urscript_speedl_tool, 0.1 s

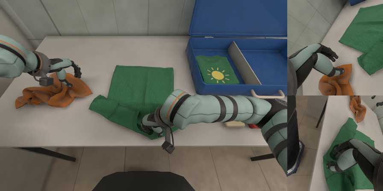R 37 450 139, 22 96 -17, -82 27 50, 31, tips 13 18 104, 18 61 105, 3 61 106. L -256 354 303, 0 100 0, -33 0 -94, 32, tips 13 -17 104, 18 -62 105, 3 -62 105. Base. Head 0 44. Camera 497, 0 83 55, 100 0 0

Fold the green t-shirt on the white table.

speedl(in_tool([-0.003, -0.016, -0.046, 0.00, 0.00, 0.00]), a=5) # right
rq_move(157) # right
set_thumb([0.000, 0.000, 0.000]) # right
set_index([0.000, 0.000, 0.000]) # right
set_middle([0.000, 0.000, 0.000]) # right
speedl(in_tool([0.000, 0.000, 0.000, 0.00, 0.00, 0.00]), a=5) # left
rq_move(153) # left
set_thumb([0.000, 0.000, 0.000]) # left
set_index([0.000, 0.000, 0.000]) # left
set_middle([0.000, 0.000, 0.000]) # left
set_base([0.000, 0.000, 0.00])
set_head([0.00, 0.00])
